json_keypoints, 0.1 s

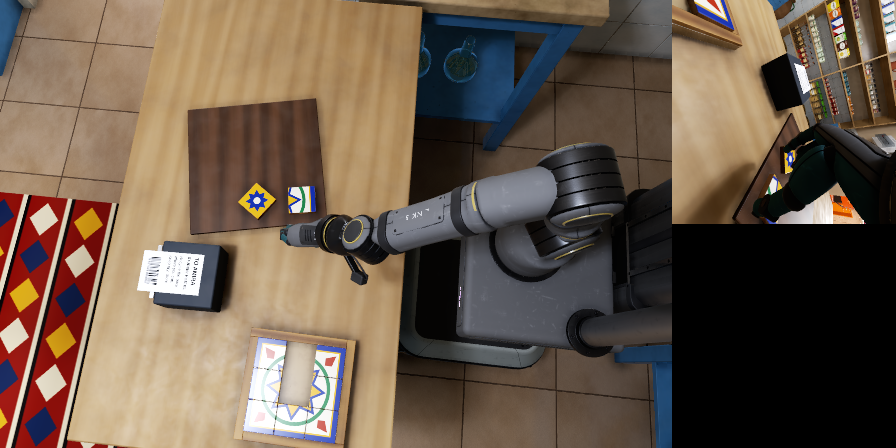R 494 33 67, 7 -39 -92, 99 14 2, 45, tips 12 0 104, 12 79 105, 5 36 62. Base. Camera 395 270 1032, 4 -26 -97, -99 -11 -1
{"arm": {"points": [485.3, 78.9, 177.6, 461.2, 28.1, 66.7, 525.9, 37.1, 67.7], "thumb": [12.3, -0.4, 104.5], "index": [12.2, 78.9, 105.2], "middle": [5.4, 36.4, 62.1]}, "base": [0.0, 0.0, 0.000]}

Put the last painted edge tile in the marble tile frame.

{"arm": {"points": [494.5, 51.5, 158.6, 474.1, -20.0, 58.9, 538.6, -9.5, 59.6], "thumb": [12.3, 0.4, 104.5], "index": [12.2, 79.0, 105.2], "middle": [5.4, 36.2, 61.4]}, "base": [0.1, 0.1, 0.000]}
